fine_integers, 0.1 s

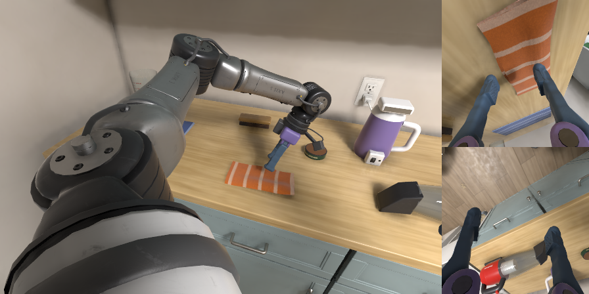R 442 56 1106, 0 0 -100, 0 100 0, 100. L 446 496 932, -38 9 -92, -69 -70 21, 55. Camera 77 79 1386, 34 72 -60, 90 -43 0
44180,5640,110607,-12,-31412,-3,10000,44553,49602,93192,27695,-11947,-6026,5542

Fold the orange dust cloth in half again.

44165,5639,110611,-11,-31415,-8,10000,44024,49597,94323,28970,-10420,-5065,5542
